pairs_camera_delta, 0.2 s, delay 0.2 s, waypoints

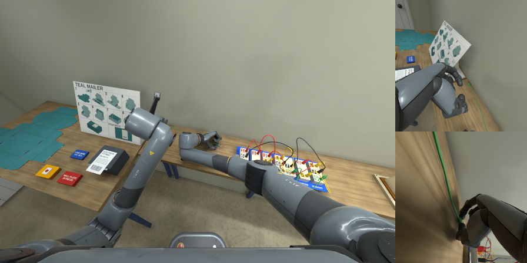R 119 79 759, 70 61 37, 45 -78 44, 0, tips 17 35 107, 25 58 109, 6 44 69, -13 40 60. L -163 -54 581, 41 3 91, 89 21 -41, 9, tips 17 -29 107, 26 -64 109, 6 -44 75, -13 -40 67. Base. Head 0 48. Camera 623, 0 -67 -74

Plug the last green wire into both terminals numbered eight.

R: position x=-3 y=-3 z=-2 rotation rx=+0.1 ry=+0.1 rz=-0.5 grip=+7 thumb thumb_x=+0 thumb_y=-6 thumb_z=+0 index index_x=+0 index_y=+4 index_z=+0 middle middle_x=+0 middle_y=+0 middle_z=+3 ring ring_x=+0 ring_y=+0 ring_z=+3 | L: position x=+0 y=-1 z=+0 rotation rx=+0.1 ry=-0.1 rz=+0.0 thumb thumb_x=+0 thumb_y=+1 thumb_z=+0 index index_x=+0 index_y=+0 index_z=+0 middle middle_x=+0 middle_y=+0 middle_z=+0 ring ring_x=+0 ring_y=+0 ring_z=+0 | base forward=+0 left=+0 turn_left=+0.0
